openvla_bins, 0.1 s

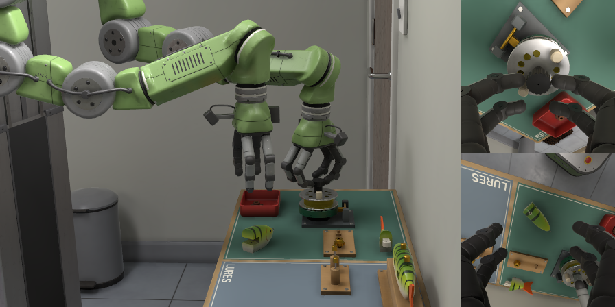R 44 44 1455, 4 96 27, -19 -26 95, 86, tips 19 -51 146, 18 51 146, -18 51 147, -18 -51 147. L 176 66 1612, 0 95 33, -83 18 -52, 28, tips 18 22 130, 18 -22 130, -18 -22 130, -18 22 130. Base. Camera 1359, -4 -96 -27

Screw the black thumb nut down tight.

128 128 128 128 128 128 175 128 128 128 128 128 128 128 128 128 128 128 128 126 129 125 126 85 116 44 128 125 128 128 132 128 128 132 128 128 124 128 128 128 128
